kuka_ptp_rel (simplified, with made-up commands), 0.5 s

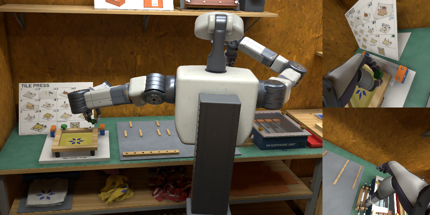R joints 91 33 -67 97 -119 94 -124, 612 -125 405, 0 0 -100, 100 0 0, 96, tips 15 -12 123, 21 106 124, 4 106 125, -13 107 122, -28 104 102. L joints 33 71 -42 89 37 -78 87, 516 583 122, 0 -1 -100, -37 -93 1, 28, tips 15 -24 124, 23 -68 125, 6 -68 125, -10 -42 56, -22 -41 51. Torso joints 822. Base. Camera -1191 162 869, 93 3 -36, 4 -100 4

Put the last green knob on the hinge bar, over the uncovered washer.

R: PTP_REL {A1 0.00, A2 -0.07, A3 -0.03, A4 -0.04, A5 -0.03, A6 0.00, A7 0.02}
L: PTP_REL {A1 1.73, A2 0.10, A3 -2.22, A4 -2.37, A5 0.45, A6 0.66, A7 0.81}
L: GRIP(13.4)
